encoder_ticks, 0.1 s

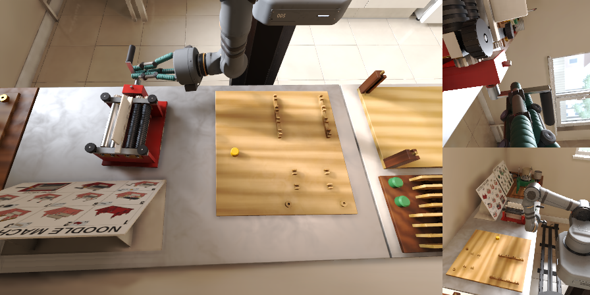R joints 94 -88 71 123 -125 96 44, 296 -473 112, -5 -98 -19, 50 -18 85, 9. Torso joints 764. Base. Camera 763 -239 632, -37 3 -93, 4 100 2
3117,1045,2855,3445,629,3143,2551,9,764,0,0,2048

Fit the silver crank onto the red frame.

3115,1046,2853,3444,631,3142,2547,0,764,0,0,2048
